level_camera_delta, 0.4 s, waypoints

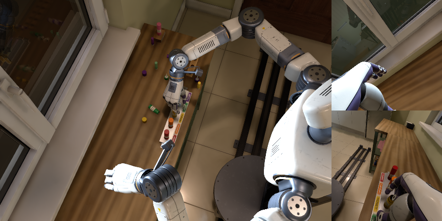R 74 1295 589, 29 94 -16, -50 0 -87, 25, tips 15 19 124, 15 75 125, 6 43 74, -10 40 66, -22 39 59. L -97 972 203, 0 100 0, 94 0 -33, 96, tips 15 12 123, 21 -106 124, 4 -106 125, -13 -107 122, -28 -104 102. Base. Camera 2144, 1 92 40, 100 -1 0

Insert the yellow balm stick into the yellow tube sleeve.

R540490560510517513491t501508499i500492499m500500498r500500499l501500499 L501500500 B500501500
